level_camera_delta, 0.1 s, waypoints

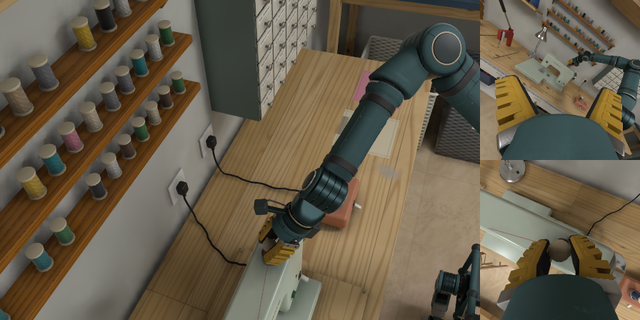R 1 838 508, -55 83 -10, -18 0 98, 26. L 662 666 162, -98 7 19, 14 -41 90, 87. Camera 1172, -5 74 67, 100 7 0

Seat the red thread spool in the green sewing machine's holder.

R499500500500500500517 L500500500500500500501
